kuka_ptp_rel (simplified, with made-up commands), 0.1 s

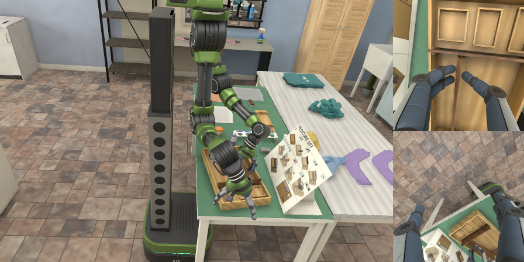R joints 80 0 111 31 -85 132, 208 -621 1075, 0 0 -100, -88 47 0, 126, tips 0 -75 146, 12 74 147, -12 74 147. L joints -54 24 53 34 -86 58, 341 -234 916, 13 -12 -99, -97 -21 -10, 12, tips 0 15 146, 12 -14 147, -12 -14 147. Torso joints 845. Base. Camera 10 -1308 1866, 4 83 -56, 100 -1 7

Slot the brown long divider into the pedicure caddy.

L: GRIP(3.1)
L: SET_thumb({thumb_x 0.0, thumb_y -1.5, thumb_z 0.0})
L: SET_index({index_x 0.0, index_y 1.5, index_z 0.0})
L: SET_middle({middle_x 0.0, middle_y 1.5, middle_z 0.0})
